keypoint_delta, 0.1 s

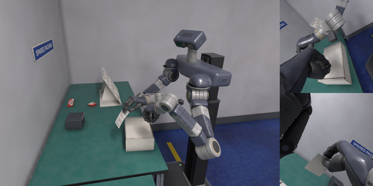R -76 510 968, -71 61 -35, -55 -79 -27, 0, tips 15 43 123, 24 54 125, 6 53 125, -10 43 56, -22 42 51. L 78 533 906, -10 98 19, 44 21 -87, 0, tips 14 -43 123, 22 -52 126, 4 -51 125, -13 -51 121, -28 -53 109. Base. Camera 1552, 0 38 93, 100 -1 0

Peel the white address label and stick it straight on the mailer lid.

R501499499504505500499498497t500509497i499495498m499493497r500500500l500500500 L500500500500500500500500501t500497500i500502500m500500500r500500500l500500500 B500500500
